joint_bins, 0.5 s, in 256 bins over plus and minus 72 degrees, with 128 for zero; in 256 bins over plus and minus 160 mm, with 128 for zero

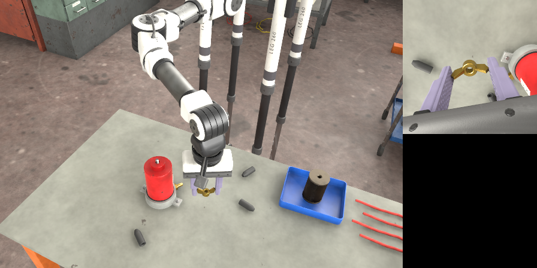R joints 7 92 -95 74 -86 86 28, 775 308 125, -1 -1 -100, 63 -78 0, 47. Torso joints 681. Camera 1217 595 808, -60 -41 -68, -58 81 2

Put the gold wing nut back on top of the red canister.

147 137 137 140 135 138 89 85 128
